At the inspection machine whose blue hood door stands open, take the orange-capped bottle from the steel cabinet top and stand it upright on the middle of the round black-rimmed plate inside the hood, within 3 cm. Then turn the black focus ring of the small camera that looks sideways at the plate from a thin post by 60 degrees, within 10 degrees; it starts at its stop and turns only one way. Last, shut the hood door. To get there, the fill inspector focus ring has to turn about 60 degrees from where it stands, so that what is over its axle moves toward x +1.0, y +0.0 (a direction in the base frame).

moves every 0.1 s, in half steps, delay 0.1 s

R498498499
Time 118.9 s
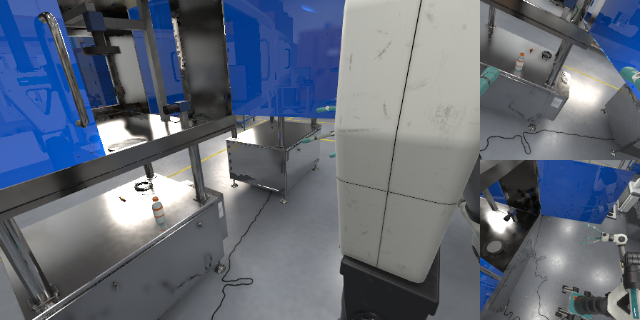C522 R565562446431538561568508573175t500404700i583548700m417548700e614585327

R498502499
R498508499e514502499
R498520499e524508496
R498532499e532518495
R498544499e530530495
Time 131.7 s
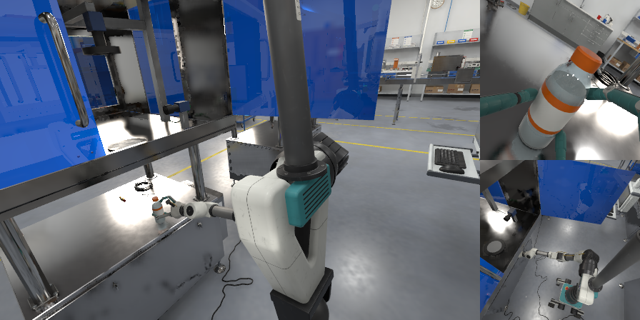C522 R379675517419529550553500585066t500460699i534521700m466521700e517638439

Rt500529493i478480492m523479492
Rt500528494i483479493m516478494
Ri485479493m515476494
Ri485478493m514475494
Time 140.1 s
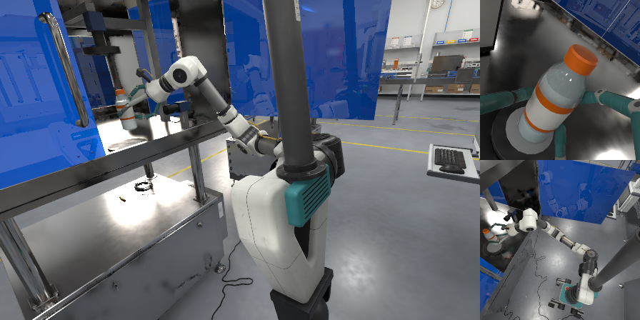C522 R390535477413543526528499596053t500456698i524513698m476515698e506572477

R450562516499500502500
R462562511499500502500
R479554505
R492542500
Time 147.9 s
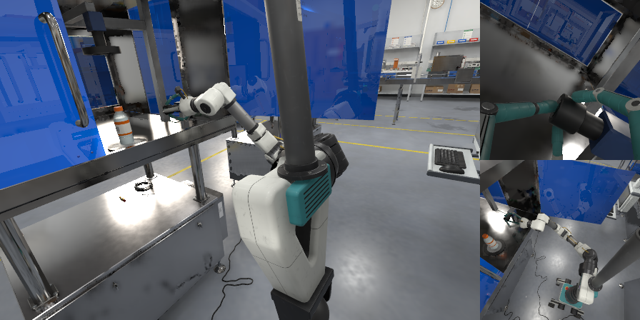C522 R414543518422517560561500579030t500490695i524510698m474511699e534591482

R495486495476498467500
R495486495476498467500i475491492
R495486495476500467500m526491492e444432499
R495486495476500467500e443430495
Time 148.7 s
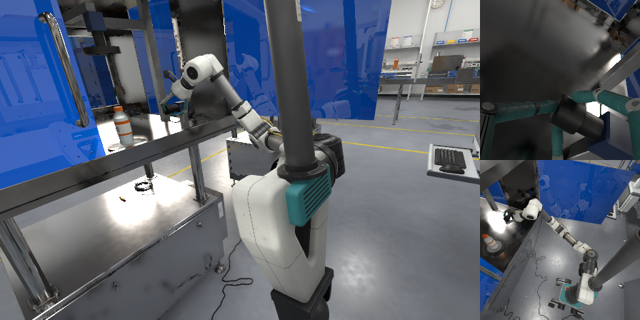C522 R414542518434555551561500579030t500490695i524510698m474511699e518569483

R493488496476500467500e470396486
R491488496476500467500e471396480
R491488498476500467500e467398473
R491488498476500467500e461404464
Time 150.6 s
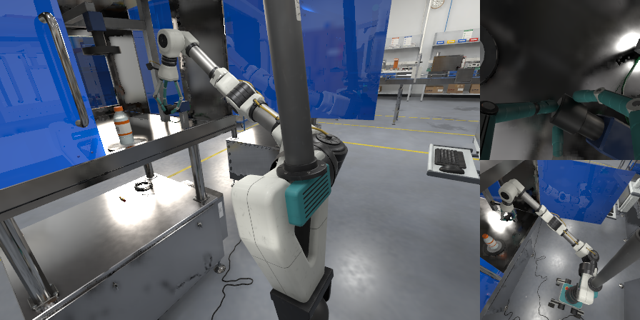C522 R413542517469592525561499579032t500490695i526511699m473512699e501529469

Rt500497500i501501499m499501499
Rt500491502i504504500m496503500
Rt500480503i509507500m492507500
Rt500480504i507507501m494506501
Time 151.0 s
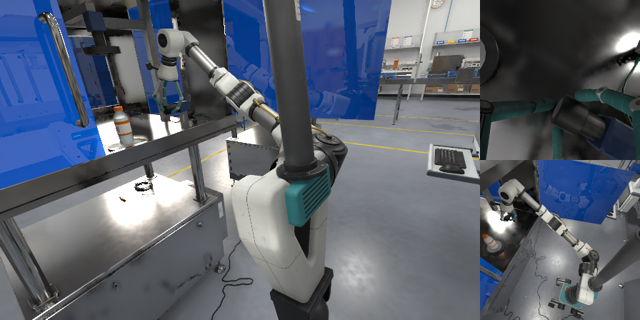C522 R413542517469592525561500579043t500482696i529514699m469515699e501529469

Rt500486502i503504500m498504500
Rt500494501i498501500m501500500
Rm503499500
hold
Rt500499500
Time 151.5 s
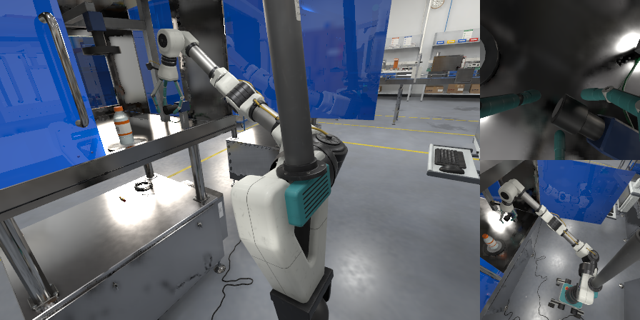C522 R413542517469592525561500579063t500464699i533519699m466519699e501529469

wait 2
R510474489
R516448480500500502500
R523420458506500509500
R524406435512502518500e541486517
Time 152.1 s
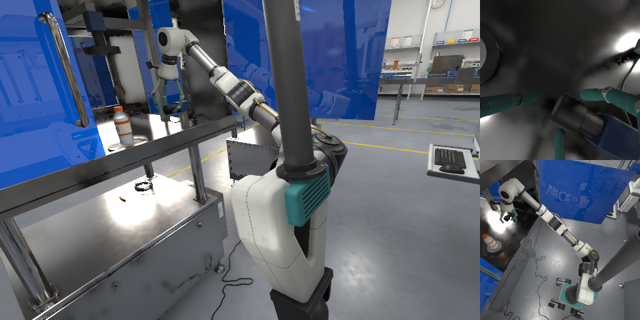C522 R414539517469592525561500579061t500463699i532519699m468518699e501528468

R517410416521502528500e560500537
R511424405526504533500e571508541
R508438393529504536500e569516541
R508444387530506538500e557514534
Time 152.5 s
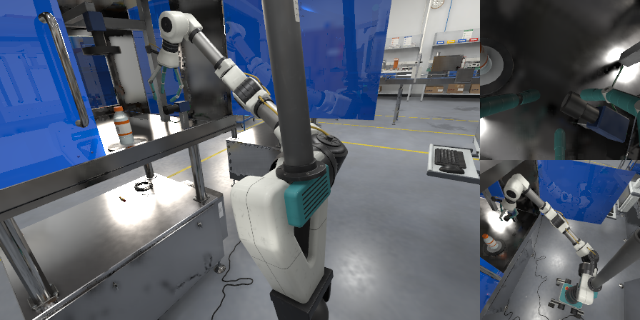C522 R416526509460586532562499578061t500463699i532519699m468518699e509526472

R521440380527508537500e559494523
R536436374524512533500e566460509
R557432376518516525500e570428494
R572432378514520517500e573404477
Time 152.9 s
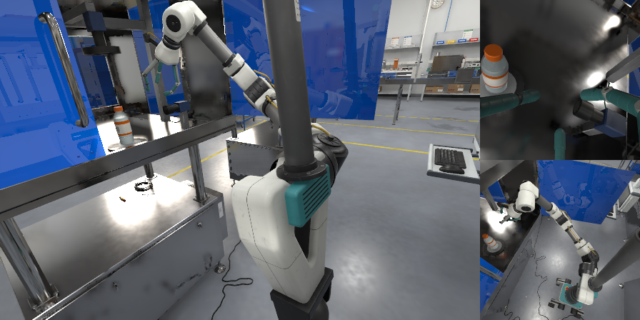C522 R418515491445568549566499575061t500463699i532519699m468518699e519526476

R586436385508524508500e571390461
R594440394503526503500e568384447
R597440399500526500500e571382436
R600440402498526499500e571386428
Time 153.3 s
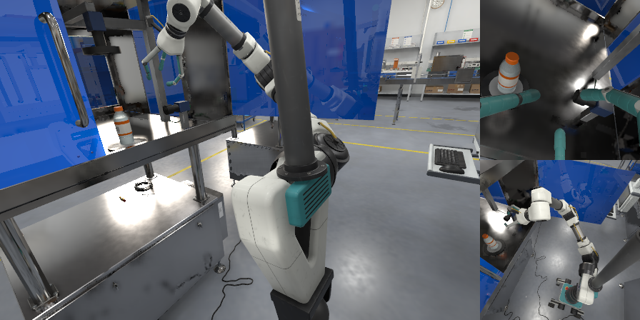C522 R429504474447560560574500567061t500463699i532519699m468518699e529509471

R596442410498526499500e568396424
R586450420498524499500e553418430
R567460435498520499500e535444447
R548470452498514499500
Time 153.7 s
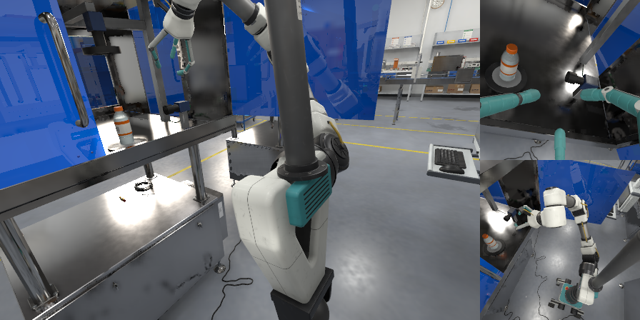C522 R445495460455560566583500556061t500463699i532519699m468518699e540492459

R530480468
hold
hold
hold
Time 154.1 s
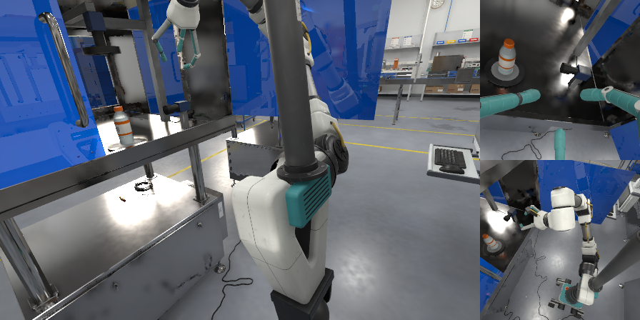C522 R451492454459561568586501551061t500463699i532519699m468518699e542487454

hold
B500500499
B495499492
B486497479
B476494464
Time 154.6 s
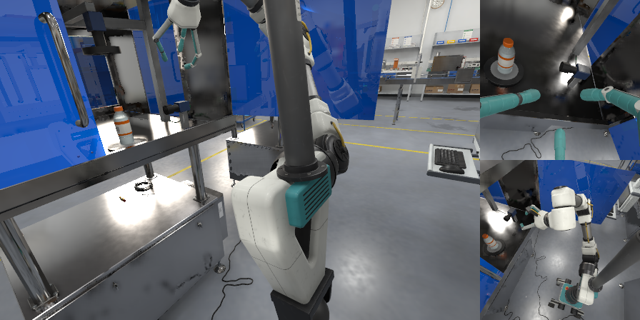C522 R452492454460561568586500551061t500463699i532519699m468518699e543487454

B467492449
B460491438
B455491430
B452491426
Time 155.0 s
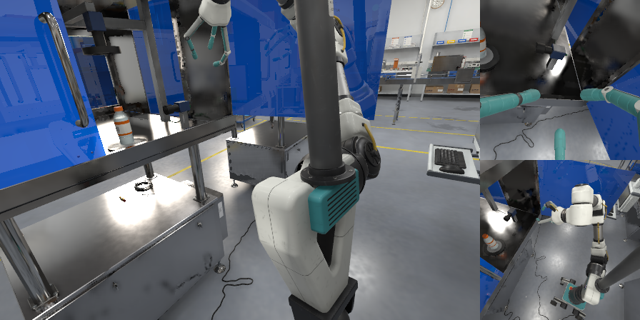C522 R480492458470561573593500538061t500463699i532519699m468518699e570487445

B452492426
B454492429
B458492436
B465493446
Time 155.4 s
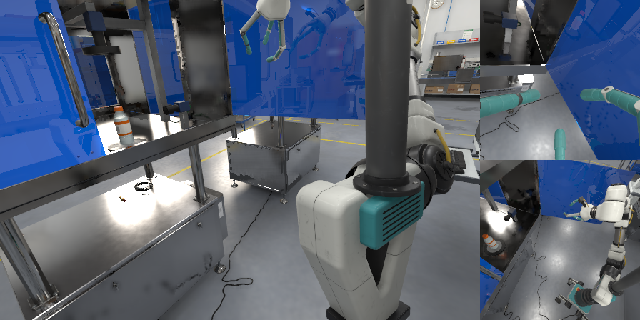C522 R523492455486561578598501518061t500463699i532519699m468518699e607487424

B474494459
B484496474
B493498489
hold
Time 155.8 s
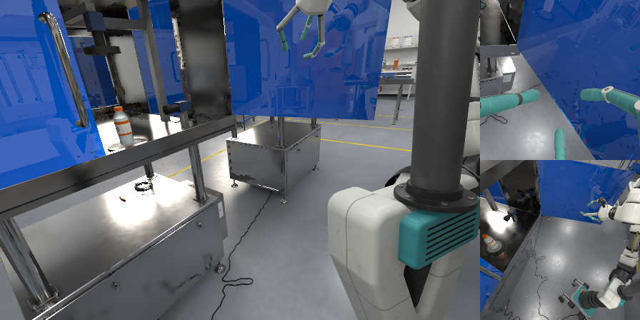C522 R548492449495561579600501505061t500463699i532519699m468518699e626487408

hold
hold
hold
hold
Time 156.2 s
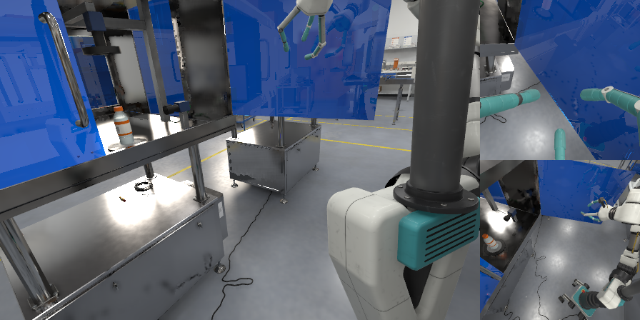C522 R547492449496561579600500505061t500463699i532519699m468518699e627487407

hold
hold
hold
R523500493502492500500t500502500i498499500m501499500
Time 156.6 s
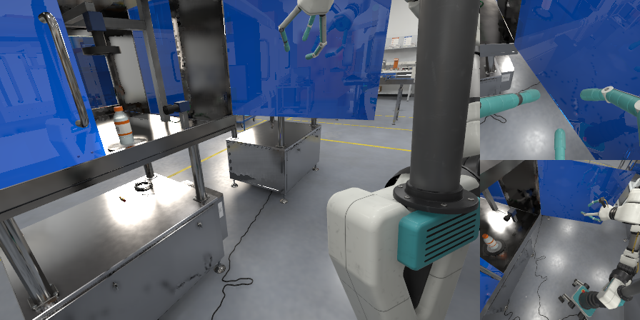C522 R548492450496561579600500505061t500463699i532519699m468518699e628487408

R549504490502482500500t500505499i494496499m507496499
R589508485504470501500t500501500i499499500m501499500
R617510483507462503500t500505499i494496499m507496499
R635512481507456503500t500498501i502501501m497502501
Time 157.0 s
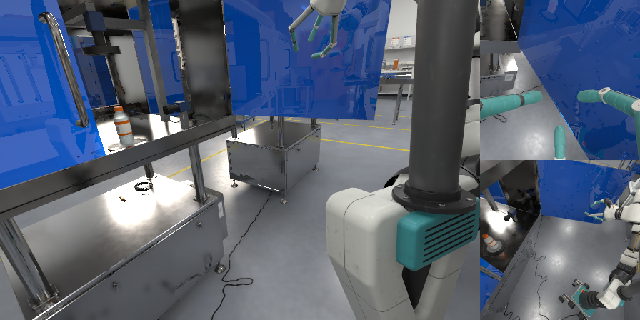C522 R555493448488560579599500515054t500466699i529517699m472516699e636491408

R643514479507452503500
R645514478506452501500t500497501
R643514479507450503500e651642469
R643514479507450503500e639644455
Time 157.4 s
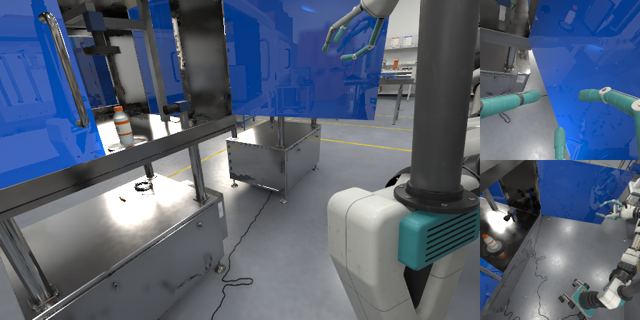C522 R573495446470557576593501536057t500465700i530517699m470517700e661508408

R643514479507450503500
R643514481507450503500
R642514483505452505500
R641514487505452505500
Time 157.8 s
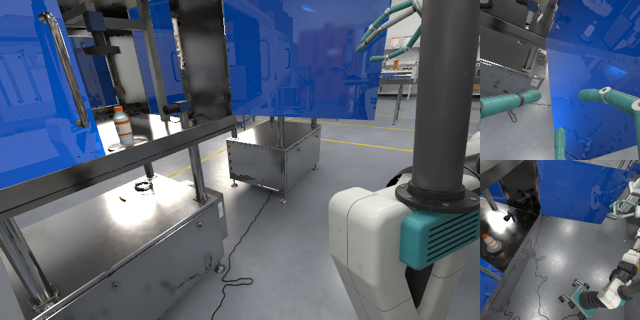C522 R597497442447553566578500562057t500465700i530517700m469518700e681529401

R641512496505450505500
R636510517505450505500
R629508542505450505500
R614504574503454503500
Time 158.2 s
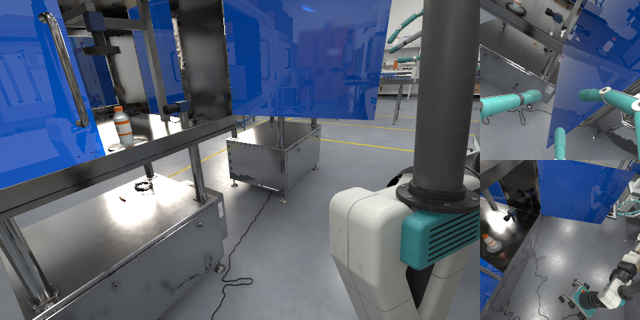C522 R618499441430550551559500581057t500465700i530517700m469518700e691546393

R600500600503456503500
R581496619503460503500
R565498627502464501500e457450553
R534508617502472501500e457452553
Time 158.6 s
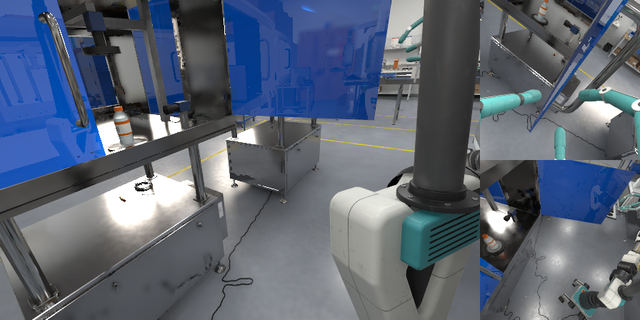C522 R633499456418548533538501593057t500465700i530517700m469518700e690547395

R501516598502480500500
R474520566502488500500
R464520539
R471514517
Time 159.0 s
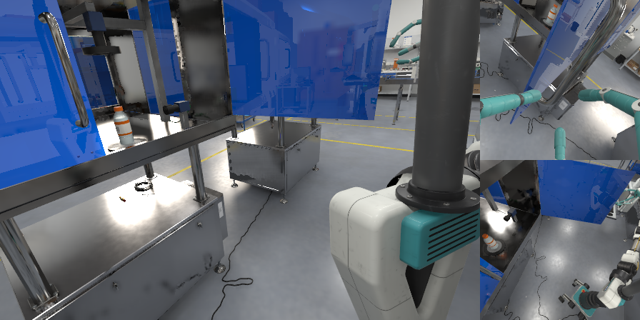C522 R634502470415547523526500596057t500465700i530517700m469518700e684541402

hold
hold
hold
hold
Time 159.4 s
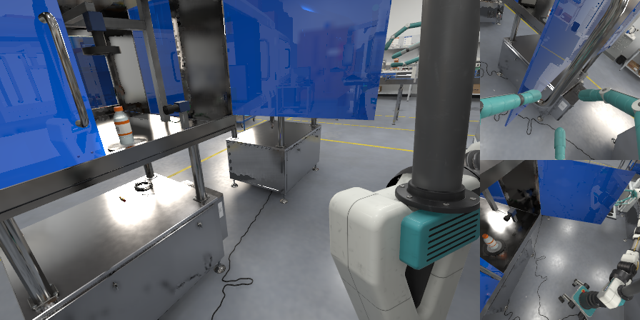C522 R632504472415547523526500597057t500465700i530517700m469518700e683542403

R497498497
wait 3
R482506500
R466516506t500503500i498499500m503498500
R447526512t500504499i496497499m505497499
R440530514t500509498i488493497m512493497
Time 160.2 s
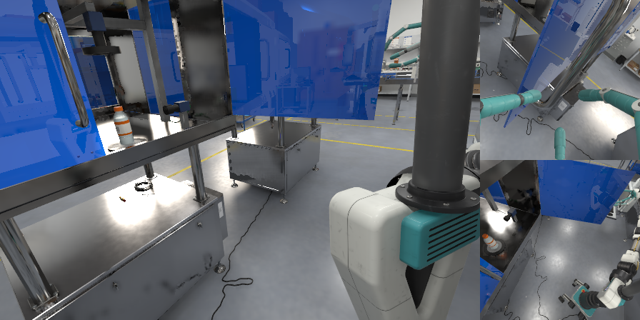C522 R630505472415547523526500596056t500465700i530517700m470517700e684542403

R437532513t500502500i498499500m502499500
R441528510t500498501i503502501m497502501
R448524508
R460520505t500502500i498499500m502499500
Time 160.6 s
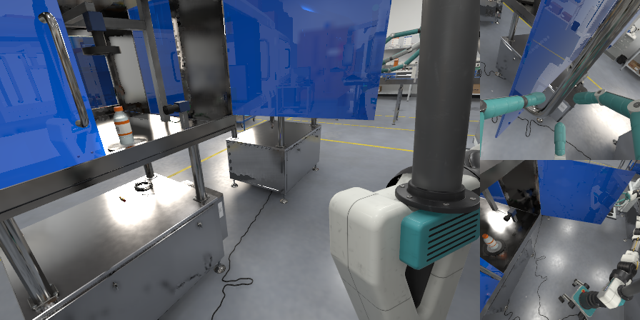C522 R621510475415547523526500596046t500470699i525514699m475514699e685545403

R473512500t500503500i497498500
R484506493t500508499i490494498m510494498
Rt500503500i498499500m501499500
Rt500505499i494497499m506497499
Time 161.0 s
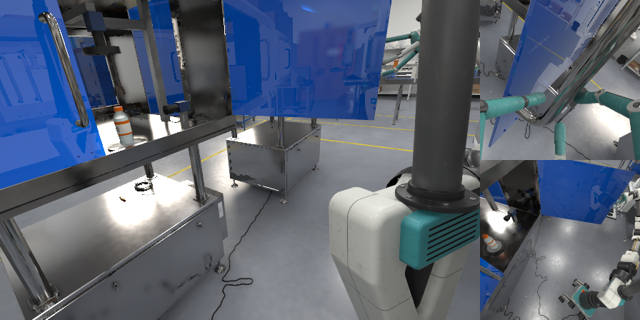C522 R616513476415547523526500596039t500473699i523513699m478513699e685547402

Rt500499500i503502501m497502501
Rt500501501i500500501m500500501
Rt500506501i498499501m502499501
Rt500504500
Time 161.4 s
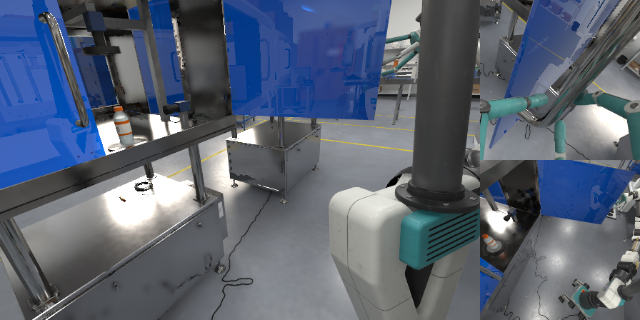C522 R616513476415547523526500596036t500476699i521512699m479512699e685547402

Rt500505500i496498500m504497500
Rt500504500i496498500m504498500
Rt500503499i496498499m504498499
Rt500508497i490494496m511494496
